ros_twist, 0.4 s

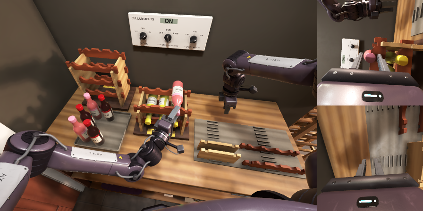R 518 -458 126, -7 -17 -98, -93 38 0, 23. L 485 -172 223, 74 -68 1, 1 -1 -100, 43. Base. Head -12 50. Camera 132 -19 725, 62 -13 -77, -21 -98 0

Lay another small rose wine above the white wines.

right_twist: {linear: {x: 0.000, y: 0.000, z: 0.000}, angular: {x: 0.00, y: 0.00, z: 0.00}}
right_gripper: {position: 0.023}
left_twist: {linear: {x: -0.032, y: 0.032, z: 0.002}, angular: {x: 0.00, y: 0.00, z: 0.00}}
left_gripper: {position: 0.047}
cmd_vel: {linear: {x: 0.000, y: 0.000}, angular: {z: 0.000}}
head: {pan: 0.00, tilt: 0.00}
